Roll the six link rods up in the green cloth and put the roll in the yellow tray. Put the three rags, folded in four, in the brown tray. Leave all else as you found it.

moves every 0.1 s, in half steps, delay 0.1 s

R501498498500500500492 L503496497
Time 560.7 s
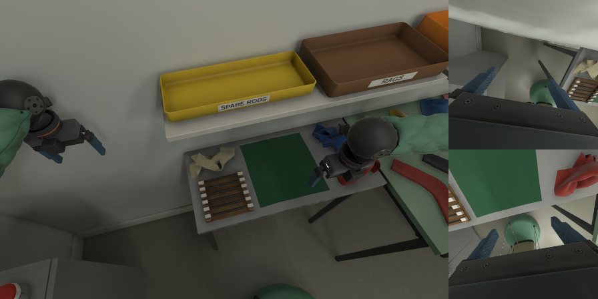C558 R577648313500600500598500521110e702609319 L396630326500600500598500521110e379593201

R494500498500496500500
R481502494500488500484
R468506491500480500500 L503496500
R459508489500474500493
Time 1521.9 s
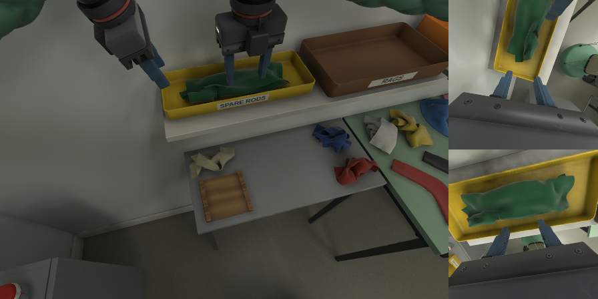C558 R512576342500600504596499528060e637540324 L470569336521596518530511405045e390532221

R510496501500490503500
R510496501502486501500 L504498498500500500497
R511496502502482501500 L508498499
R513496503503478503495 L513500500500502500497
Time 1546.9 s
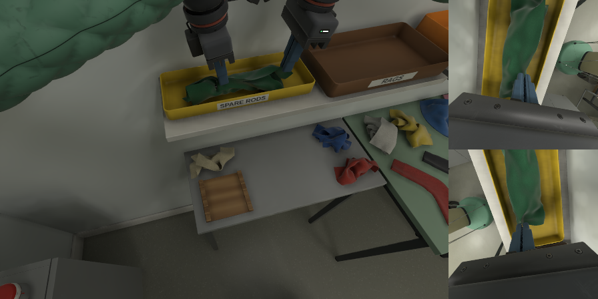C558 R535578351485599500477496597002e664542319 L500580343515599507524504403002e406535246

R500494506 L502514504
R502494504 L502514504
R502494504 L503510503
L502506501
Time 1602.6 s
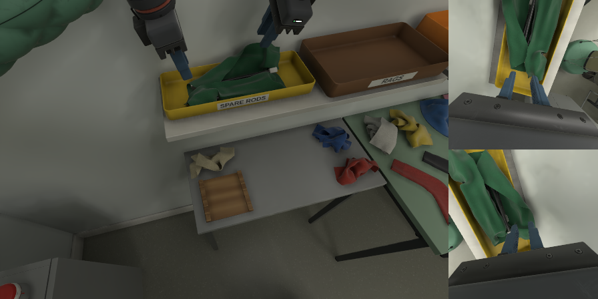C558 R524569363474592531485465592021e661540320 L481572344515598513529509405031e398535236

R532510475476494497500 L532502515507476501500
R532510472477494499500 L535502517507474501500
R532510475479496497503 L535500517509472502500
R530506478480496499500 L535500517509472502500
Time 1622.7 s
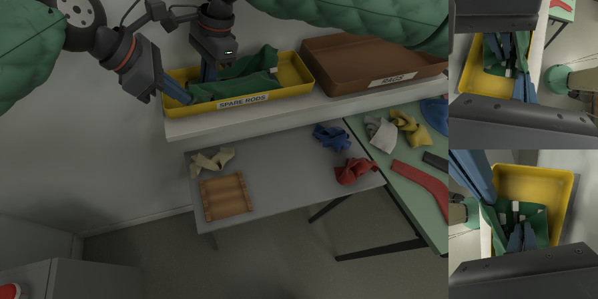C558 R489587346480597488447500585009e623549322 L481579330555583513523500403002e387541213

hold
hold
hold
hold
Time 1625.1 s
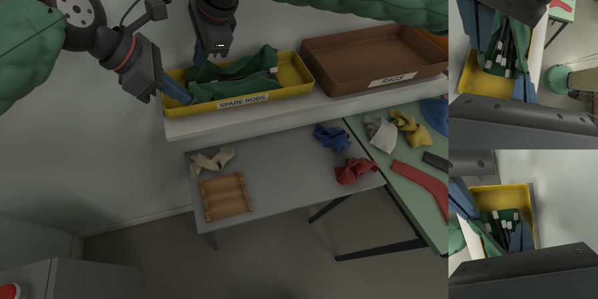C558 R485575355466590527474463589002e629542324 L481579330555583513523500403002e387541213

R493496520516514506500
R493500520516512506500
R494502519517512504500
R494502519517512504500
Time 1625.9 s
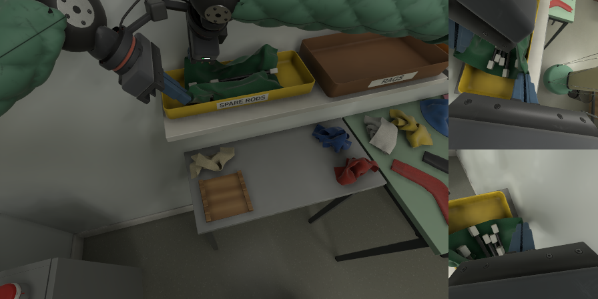C558 R481576363467580550492444583002e626542323 L481579330555583513523500403002e387541213

hold
hold
hold
hold
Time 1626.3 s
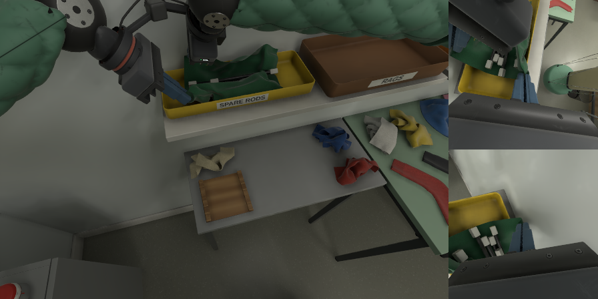C558 R481576364467578553494442581002e625543323 L481579330555583513523500403002e387541213

R504500498503500500500
R503504500507502501500
R503506500510502504500
R503506500512502505500
R503504500510502504500
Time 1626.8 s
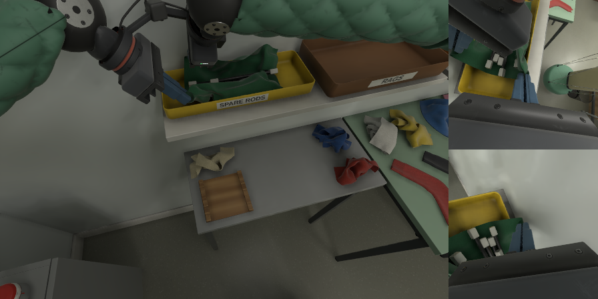C558 R481577364466576556495439579002e626544323 L481579330555583513523500403002e387541213

R503502500507502501510
R503500500504502501505
R503498500502500501508
R501496498500500500500
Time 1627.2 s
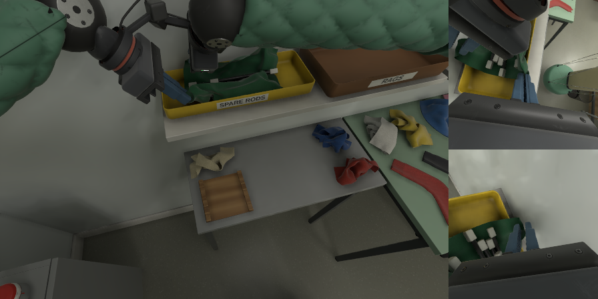C558 R481579365466572561497435576011e626545323 L481579330555583513523500403002e387541213

R503494500500500500508
R503494500
R503494500
R503494500
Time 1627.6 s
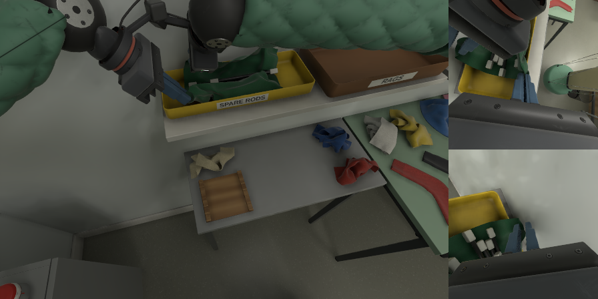C558 R481579365466572561497435576011e626545323 L481579330555583513523500403002e387541213

R503494500500500500504
R504488498
R504482495
R504474493
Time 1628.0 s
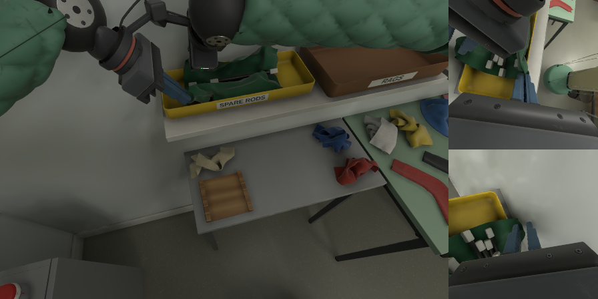C558 R481577365466572561497435576015e626544323 L481579330555583513523500403002e387541213

R505468491500500500503
R508468491e492488501
R509474492e492490501
R515480489498500499500e497494500
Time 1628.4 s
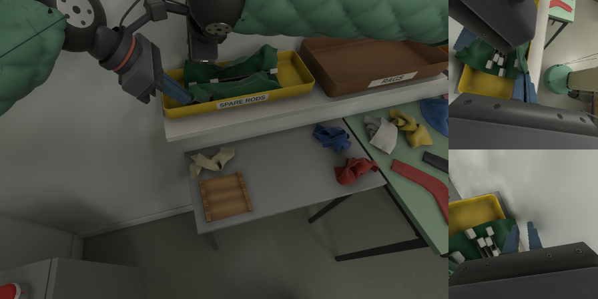C558 R482572364466572561497435576018e627541324 L481579330555583513523500403002e387541213

R523486486494498498500e507496501
R537488485489498498500
R551490484483498496503
R564492481478496494500
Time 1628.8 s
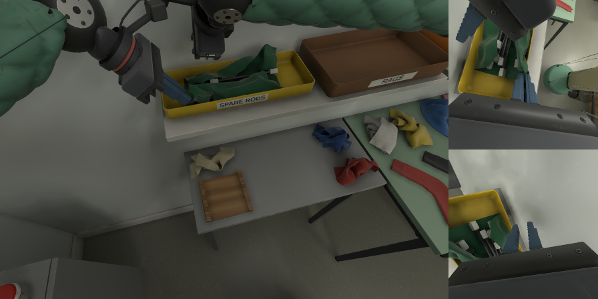C558 R487570362467576556495439579018e633539324 L481579330555583513523500403002e387541213

R566492478476494495505
R571496479473494495500
R570496481473494495500
R568498482474496493500
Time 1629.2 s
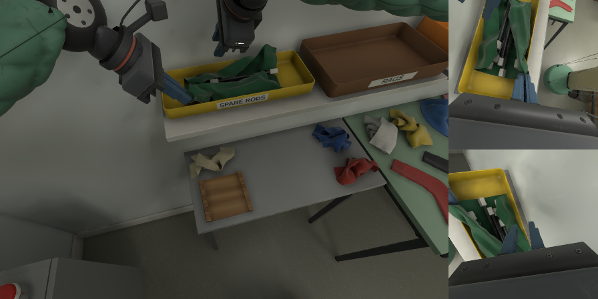C558 R500569358468586541490454588023e644540323 L481579330555583513523500403002e387541213

R564498487477496493500
R560500489478496494500e531506495
R558504492480494496500e528506495
R556506493481494494500
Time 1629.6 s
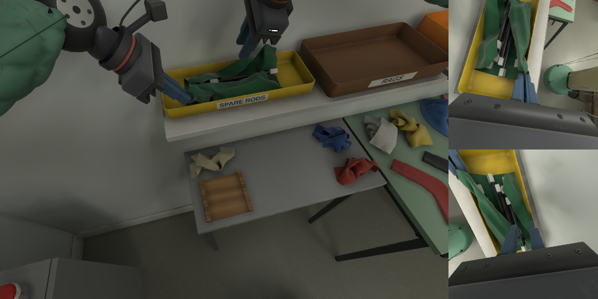C558 R512569356470592527486468594023e651540322 L481579330555583513523500403002e387541213

R556510493481496494500
R556512493481496497500
R553516493481496497500
R551516494483496496500
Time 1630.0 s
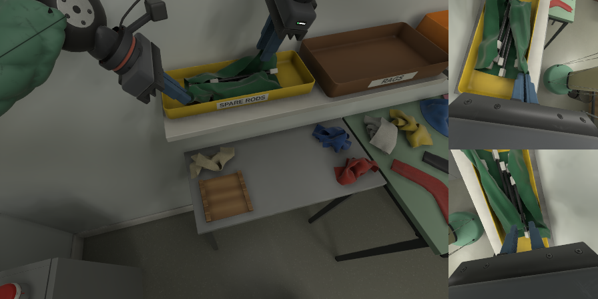C558 R523571355473595513482481597023e660542321 L481579330555583513523500403002e387541213

R544510495485496495500
R537510497490496496500
R530508496491498498500
R517504496
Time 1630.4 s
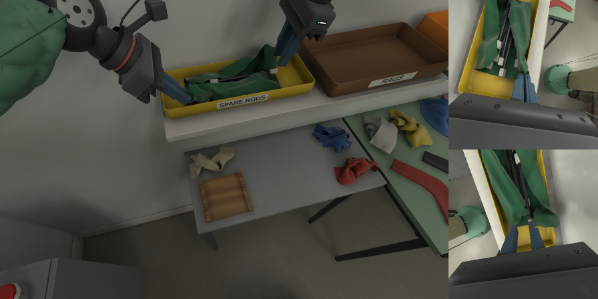C558 R532575354475597502478493597023e666545319 L481579330555583513523500403002e387541213

hold
R504496498
hold
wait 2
R496502499504500498503
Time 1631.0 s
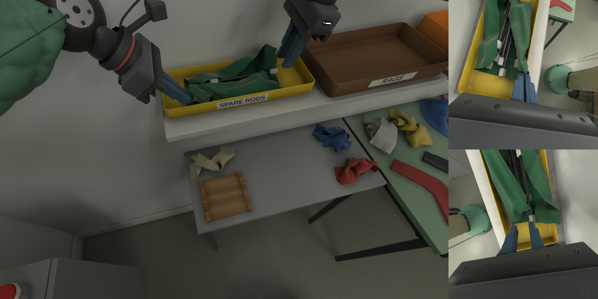C558 R534576354476597500478494597023e667545318 L481579330555583513523500403002e387541213

R489506501508502497504
R479508503512502495500
R476510503514502493500e462492510
R476512503515502492500
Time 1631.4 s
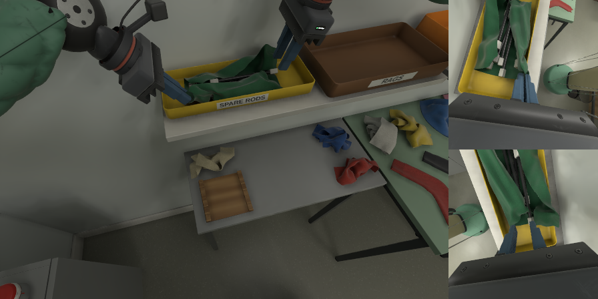C558 R531577355478597506479490597027e664544319 L481579330555583513523500403002e387541213

R479512503517502493504
R483512501514502496500
R490510502511502496500
R496512502
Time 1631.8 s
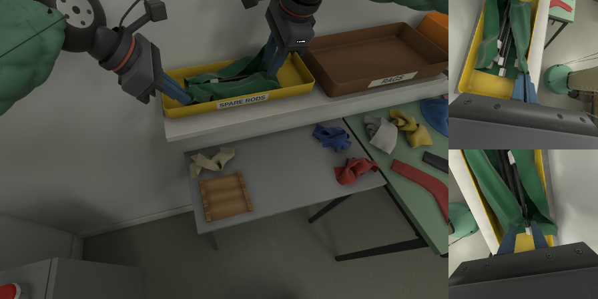C558 R526580355483597516480481596031e659542321 L481579330555583513523500403002e387541213

R497514500504500498500
R500516500
R500512497501500498500
R501508498501500498500
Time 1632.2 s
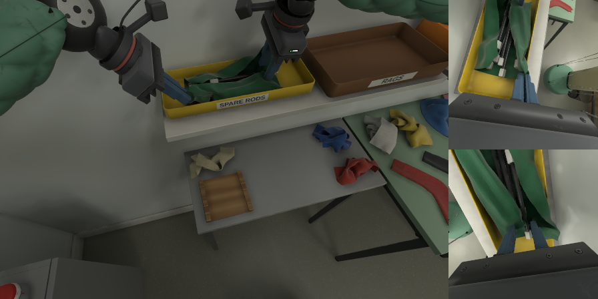C558 R525584356484597519480478595031e657544321 L481579330555583513523500403002e387541213

R501504498
R501502498
R503500497
hold
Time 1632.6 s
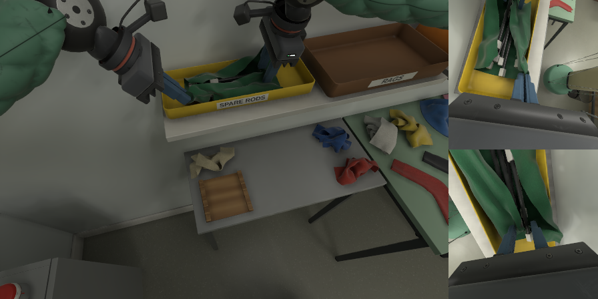C558 R524586356485597520479478595031e657544321 L481579330555583513523500403002e387541213

R504496498500500500490
R503496497500500500490
R503496497500500500490
hold
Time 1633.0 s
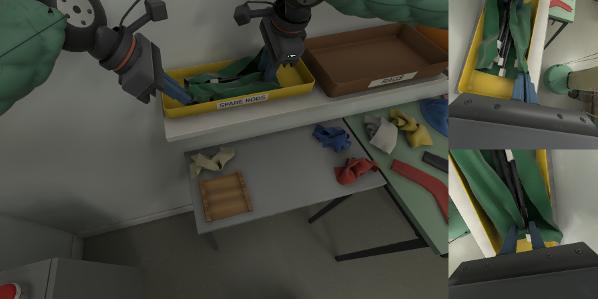C558 R524586356485597520479478595021e657544321 L481579330555583513523500403002e387541213

hold
hold
R503496500502500501492
hold
R503498497500500500497
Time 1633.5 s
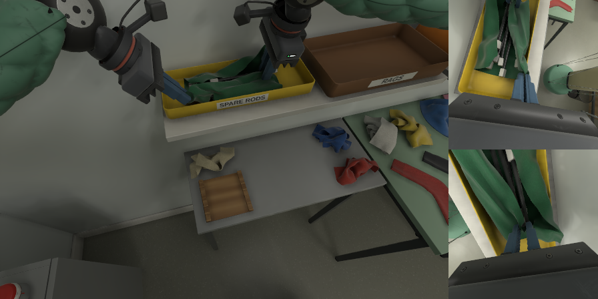C558 R524586356485597520479477595014e657544321 L481579330555583513523500403002e387541213

hold
hold
R501498498500502500496
R501498498500500500496
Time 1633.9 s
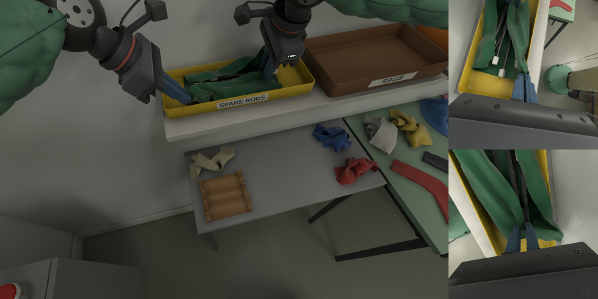C558 R524586356485597520479477595012e657544321 L481579330555583513523500403002e387541213

hold
R504498498
R504498498500502500490
hold
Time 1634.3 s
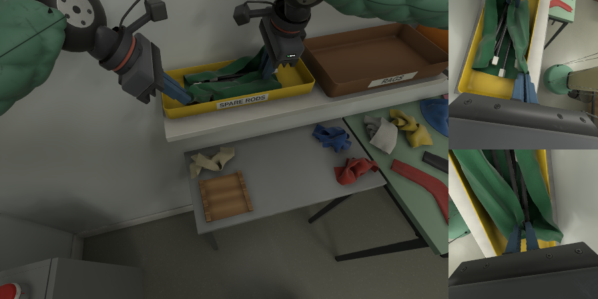C558 R524586356485597520479477595011e657544321 L481579330555583513523500403002e387541213

hold
hold
hold
hold
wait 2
